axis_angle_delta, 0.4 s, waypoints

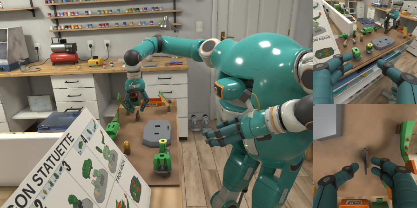R 385 -343 944, 0 0 -100, 87 -50 0, 24, tips 0 -21 146, 12 20 147, -12 21 147. L 383 202 1061, 36 -83 -43, -91 -41 4, 50, tips 0 34 146, 12 -33 147, -12 -33 147. Base. Camera 776 667 1372, -41 -84 -36, -89 45 -5

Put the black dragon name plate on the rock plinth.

right position: 0.0 -0.1 -1.7; rotation: -0.08 -0.14 -0.99 0.5; gripper: 0.9; thumb: 0.0 0.8 0.0; index: 0.0 -0.9 0.0; middle: 0.0 -0.9 0.0
left position: 0.0 0.0 0.0; thumb: 0.0 0.0 0.0; index: 0.0 0.0 0.0; middle: 0.0 0.0 0.0
base: 0.0 0.0 0.0
